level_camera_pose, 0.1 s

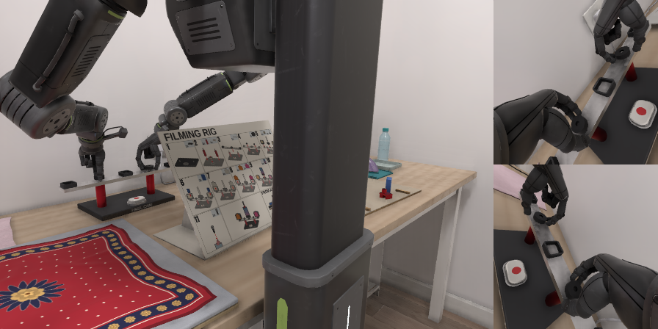R -322 247 1061, 2 100 0, -98 2 19, 33, tips 12 17 104, 20 62 106, 5 62 105, -9 34 56, -18 33 50. L -431 244 932, 1 100 -1, 47 -1 -88, 34, tips 13 -16 105, 20 -63 105, 5 -62 106, -8 -33 55, -18 -32 49. Base. Camera 356, 0 22 98, 100 -1 0
R420562515502600500402502519033t500500500i500500500m500500500r500500500l500500500 L392561483501600499547499412034t500500500i500500500m500500500r500500500l500500500 B500500500

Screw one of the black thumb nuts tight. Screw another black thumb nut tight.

R419561516500600500401500486033i500501500 L392561483499600499574500433034t499500500i500501500r500500499l500499501
